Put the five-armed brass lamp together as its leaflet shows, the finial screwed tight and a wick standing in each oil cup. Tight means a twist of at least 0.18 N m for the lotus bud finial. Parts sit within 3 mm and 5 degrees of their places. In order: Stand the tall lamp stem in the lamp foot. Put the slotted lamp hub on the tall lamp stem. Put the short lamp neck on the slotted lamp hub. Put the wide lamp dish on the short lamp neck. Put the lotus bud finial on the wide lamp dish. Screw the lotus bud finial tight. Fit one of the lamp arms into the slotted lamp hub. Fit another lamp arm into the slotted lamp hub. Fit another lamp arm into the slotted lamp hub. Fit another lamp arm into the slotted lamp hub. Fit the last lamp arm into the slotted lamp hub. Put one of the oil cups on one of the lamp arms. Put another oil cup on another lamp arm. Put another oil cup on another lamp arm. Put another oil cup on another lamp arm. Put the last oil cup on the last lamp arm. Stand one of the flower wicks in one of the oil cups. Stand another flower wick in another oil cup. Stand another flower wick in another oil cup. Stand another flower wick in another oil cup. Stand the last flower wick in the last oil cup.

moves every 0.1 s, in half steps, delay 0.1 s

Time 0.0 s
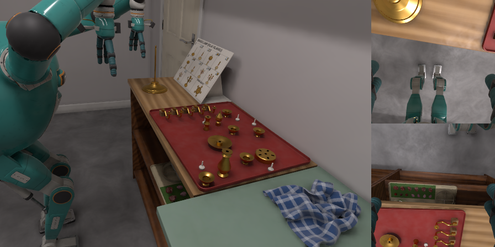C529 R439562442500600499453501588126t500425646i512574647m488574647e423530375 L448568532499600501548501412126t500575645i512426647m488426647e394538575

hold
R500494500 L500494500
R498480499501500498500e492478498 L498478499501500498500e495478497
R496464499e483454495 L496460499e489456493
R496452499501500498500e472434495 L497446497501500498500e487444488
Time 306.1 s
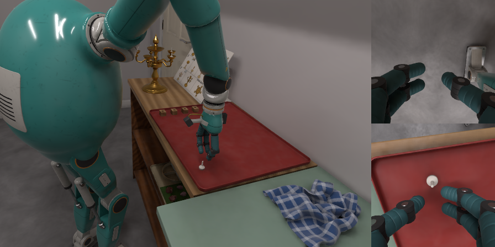C529 R523612399500600501468499595020t500481645i512518646m488518646e492493365 L356726528500600500581500441020t500519646i512482647m488482647e330598539

hold
hold
R498518497
R495534496497500499500
R499540498
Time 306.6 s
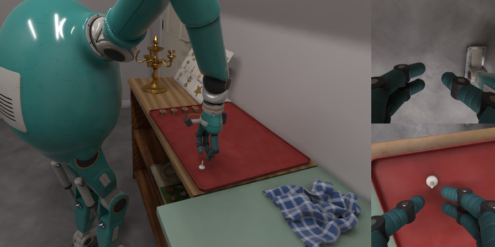C529 R523613398500600501469499595020t500481645i512518646m488518646e493494366 L356726528500600500581500441020t500519646i512482647m488482647e330598539

R500536500
R500522500
hold
hold
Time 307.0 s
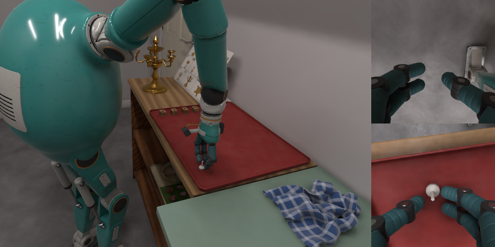C529 R522620398500600499468501595020t500481645i512518646m488518646e499497368 L356726528500600500581500441020t500519646i512482647m488482647e330598539

Rt500504500i500496500m500496500
Rt500505500i500495500m500495500
Rt500505500
Rt500505500i500495500m500495500
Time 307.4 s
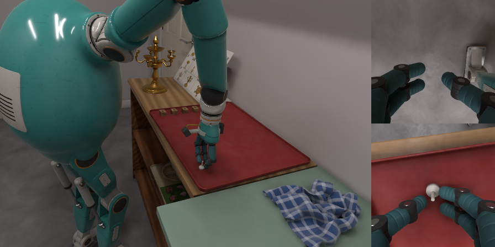C529 R522620398500600499468501595013t500485645i512514647m488515647e499497368 L356726528500600500581500441020t500519646i512482647m488482647e330598539

Rt500505500i500495500m500495500
Rt500505500i500495500m500495500
Rt500505500i500495500m500495500
Rt500505500i500495500m500495500
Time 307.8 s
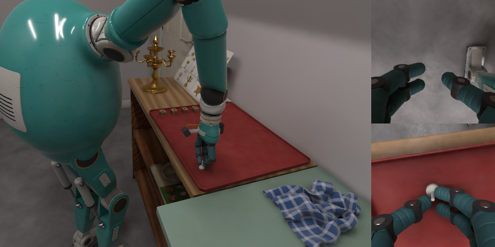C529 R522620398500600499468501595002t500490645i512509647m488509647e499497368 L356726528500600500581500441020t500519646i512482647m488482647e330598539

R500498500t500501500i500499500m500499500
R500486500t500503498i500497498m500498499
R500474500t500506497i500495497m500497498
R500468500t500507496i500493497m500496498e469488487
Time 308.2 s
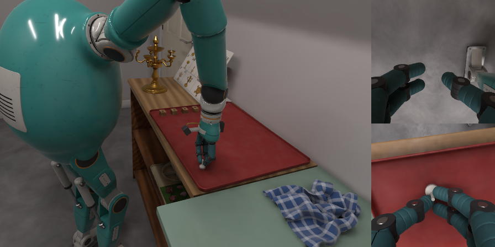C529 R522618398500600499468501595000t500493645i512508647m488506646e498496368 L356726528500600500581500441020t500519646i512482647m488482647e330598539

R500470500
R498484501t500506497i500492497m500496498
Rm500497499
R500500500
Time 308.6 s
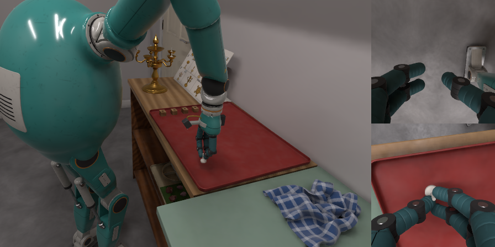C529 R522613398500600499468501595000t500494644i512507646m488504645e493494366 L356726528500600500581500441020t500519646i512482647m488482647e330598539

hold
hold
hold
R499494520500498500500
R500486546
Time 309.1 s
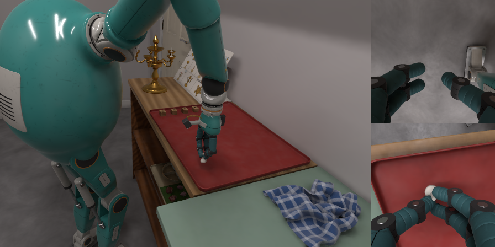C529 R522613399500600499468501595000t500494644i512507646m488504645e493494366 L356726528500600500581500441020t500519646i512482647m488482647e330598539

R497476579501498502500
R494468603501496504500
R495464614501494504500
R497464618501494502500
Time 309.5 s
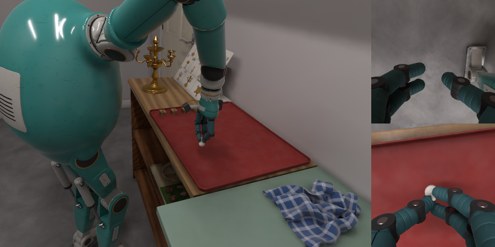C529 R521607417498600499466500594000t500494644i512507647m488504645e498496368 L356726528500600500581500441020t500519646i512482647m488482647e330598539

R495464619501496502500
R493462618501496504500
R493462618501494504500
R494464617502494503500
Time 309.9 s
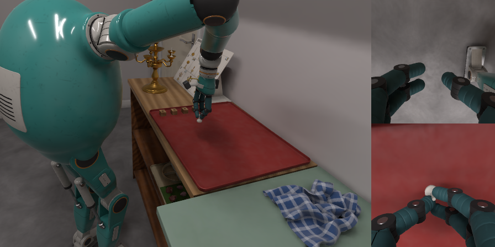C529 R520599443497600499462500592000t500494644i512507647m488504645e513505376 L356726528500600500581500441020t500519646i512482647m488482647e330598539

R494464617502496503500
R494462617499496503500e562544596
R484462617499494503500e552532607
R475462613501494502500
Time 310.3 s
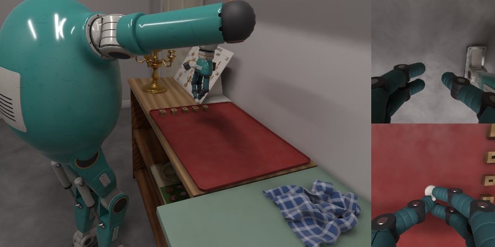C529 R519590470495600499458499591000t500494644i512507647m488504645e528516394 L356726528500600500581500441020t500519646i512482647m488482647e330598539

R463462609501494502500t500505498i500492496
R450462606501494504500
R439462599501494504500
R430462593
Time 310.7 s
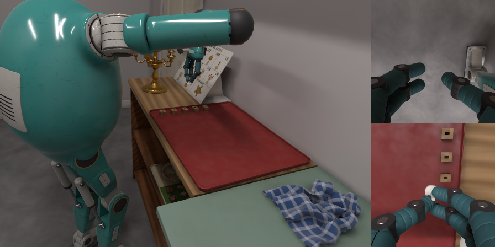C529 R509582494493600498454498589000t500494644i512507646m488503645e535521419 L356726528500600500581500441020t500519646i512482647m488482647e330598539

R425462589501496502500e488494612
R421462587499494503500e478488611
R418462586499494503500e470488609
R421464587502494503500e462488605
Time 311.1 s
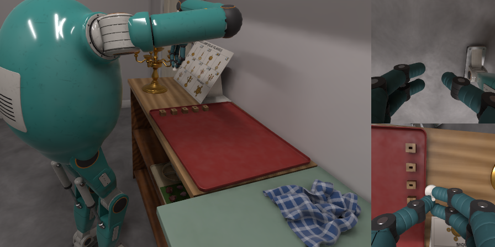C529 R492573513492600498451498587000t500494644i512507646m488503645e532520445 L356726528500600500581500441020t500519646i512482647m488482647e330598539

R421464587501494504500e453486602
R420462585499496503500
R420462585501496502500
R423466583502494503500
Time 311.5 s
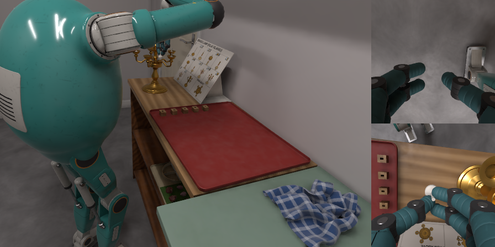C529 R475565533490599497448497585000t500494644i512507646m488503645e521517468 L356726528500600500581500441020t500519646i512482647m488482647e330598539

R434474573502494503500
R445488558501496502500
R467510537
R485528517
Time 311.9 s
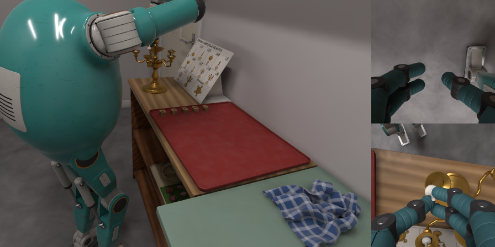C529 R461561547489599497444497583000t500494644i512507646m488503645e506515485 L356726528500600500581500441020t500519646i512482647m488482647e330598539

R496522505
R500508500
hold
hold
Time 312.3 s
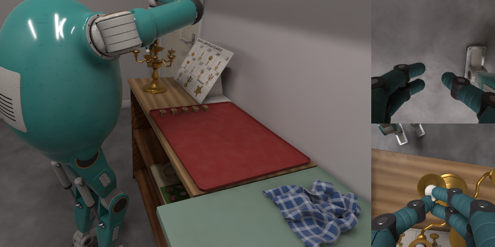C529 R460564549489599497445496583000t500494644i512507646m488503645e505517487 L356726528500600500581500441020t500519646i512482647m488482647e330598539

hold
hold
R502502499
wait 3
R499512503e500500500
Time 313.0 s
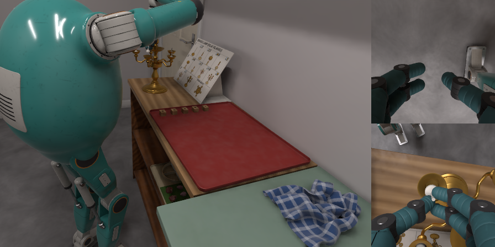C529 R460565548489599497445496583000t500494644i512507646m488503645e505517486 L356726528500600500581500441020t500519646i512482647m488482647e330598539

R499526503e501506502
R498528501
R500522500
R500518500
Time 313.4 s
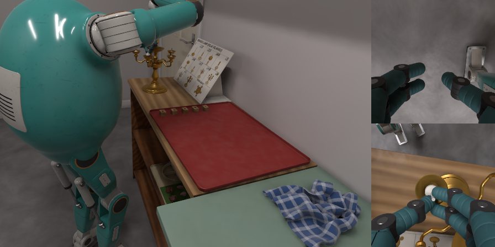C529 R460569549489599497444496583000t500494644i512507646m488503645e505519487 L356726528500600500581500441020t500519646i512482647m488482647e330598539

R500516500
hold
R500502500
hold
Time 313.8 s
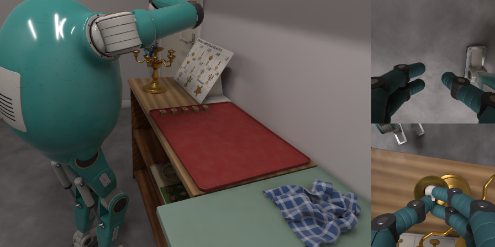C529 R460572549489599497445496583000t500494644i512507646m488503645e506520487 L356726528500600500581500441020t500519646i512482647m488482647e330598539

hold
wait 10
Rt500504499
Rt500502500i500497499m500499500
Rt500499500i500501500m500501500
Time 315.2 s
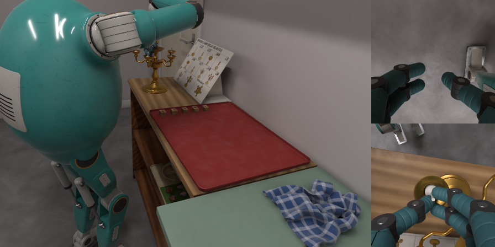C529 R460572549489599497444496583000t500493645i512507646m488503645e506520487 L356726528500600500581500441020t500519646i512482647m488482647e330598539

Rt500498499i500502500m500502500
Rt500497499i500503500m500504500
Rt500496500i500504500m500505500
Rt500494501i500506500m500509501
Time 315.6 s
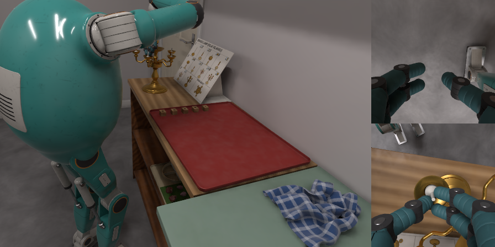C529 R460572549489599497444496583000t500491644i512509646m488505645e506520487 L356726528500600500581500441020t500519646i512482647m488482647e330598539

Rt500495501m500511502
Rt500496501m500510502
Rm500508501
R500500500t500498500m500506501
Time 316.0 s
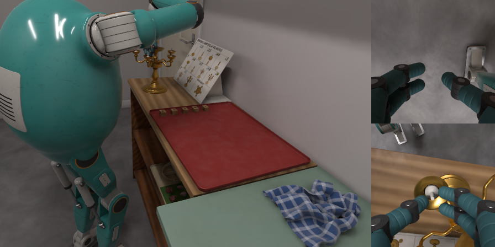C529 R460572549489599497444496583013t500486645i512515646m488516646e506520487 L356726528500600500581500441020t500519646i512482647m488482647e330598539

R503482501t500498500
R501460502t500496500i500503500
R479446497499500498500t500494500i500506500m500502500
R448442494499500496500t500497500i500504500m500499500
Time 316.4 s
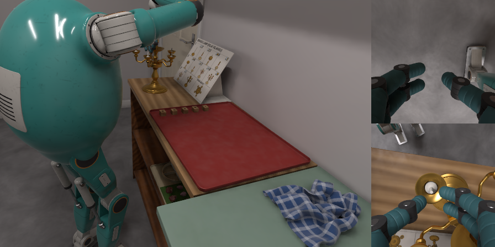C529 R460566549489599497445496583019t500482645i512516646m488520647e505518487 L356726528500600500581500441020t500519646i512482647m488482647e330598539

R417442491502498492500t500490500i500510500m500507500
R396446488502498492500t500497500i500503500m500501500e434450527
R388448488502500492500t500491500i500509500m500509500
R393450488502500492500t500498500i500502500m500502500
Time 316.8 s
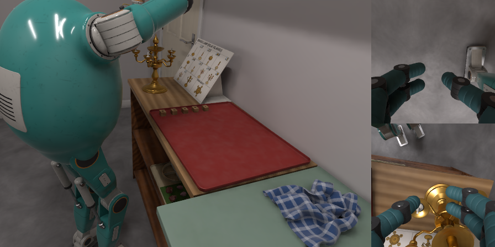C529 R440554547495600498444498583032t500475646i512524646m488524647e495509491 L356726528500600500581500441020t500519646i512482647m488482647e330598539

R416462489500500493500t500490500i500510500m500510500
R442472493501500494500t500484500i500516500m500516500
R469486497i500515500
hold
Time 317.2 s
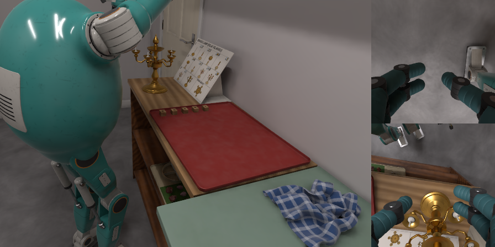C529 R424546545500600499444501583058t500462646i512536647m488537647e480501495 L356726528500600500581500441020t500519646i512482647m488482647e330598539

hold
hold
hold
hold
hold
